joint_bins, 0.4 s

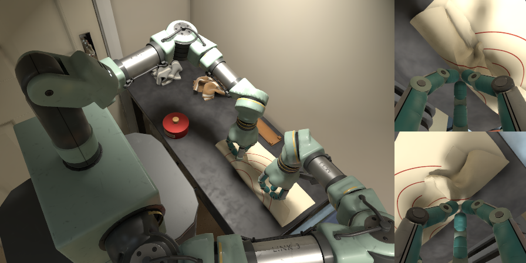R joints 97 33 -112 107 -110 84 36, 458 -142 910, -7 3 -100, -98 -20 6, 7, tips 0 -12 147, 10 5 147, -10 6 147. L joints 90 16 -103 99 -115 91 45, 454 19 910, -6 -3 -100, 98 -18 -5, 6, tips 0 11 146, 9 -5 147, -10 -6 147. Torso joints 389. Base. Camera 36 -342 1732, 34 50 -80, 84 -55 2

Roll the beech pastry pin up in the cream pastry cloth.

125 127 126 137 112 127 165 0 128 132 128 125 126 127 130 127 128 125 126 126 135 115 130 161 0 128 126 127 125 129 127 131 129 127 129 128 128 128
